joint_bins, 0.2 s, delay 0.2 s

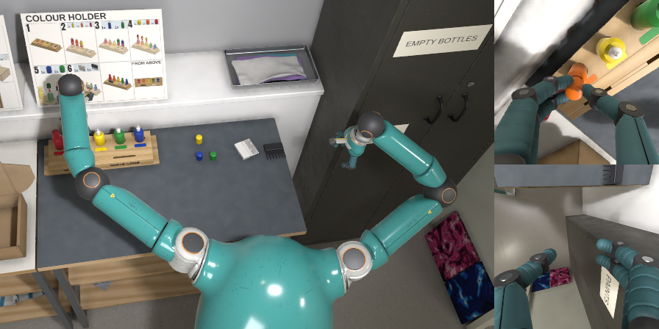R joints 140 85 -58 113 114 -107 53, 451 -220 222, 25 6 -97, 94 22 26, 53, tips 0 -36 145, 12 34 147, -12 34 147. L joints 122 95 -71 51 -91 104 -139, 529 632 115, 5 8 -100, -54 -84 -10, 10, tips 0 13 144, 12 -12 145, -12 -14 146. Torso joints 272. Base. Camera -494 200 1526, 56 -8 -83, 3 -99 11

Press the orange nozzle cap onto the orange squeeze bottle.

128 128 128 128 128 128 128 108 128 128 128 128 128 128 128 128 128 126 129 128 129 129 126 129 0 128 128 128 128 128 128 128 128 128 128 128 128 128
